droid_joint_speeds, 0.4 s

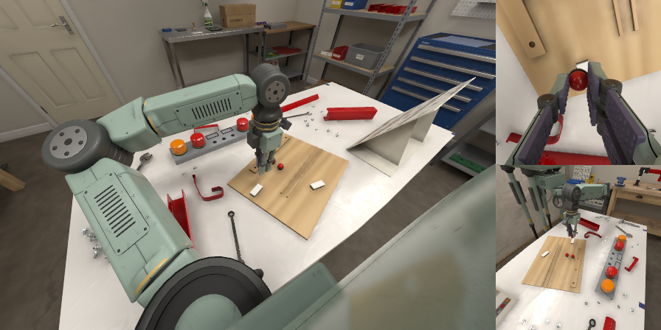R joints -23 104 71 121 67 98 -15, 513 -249 116, -1 0 -100, -100 -5 1, 20. Torso joints 578. Base. Head -29 48. Camera 225 -38 506, 59 -32 -74, -48 -88 0

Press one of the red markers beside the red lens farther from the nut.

[-0.12, -0.04, 0.14, -0.50, 0.18, 0.07, 0.64, 1.00, 0.001, 0.000, 0.000, 0.000, 0.00, 0.00]
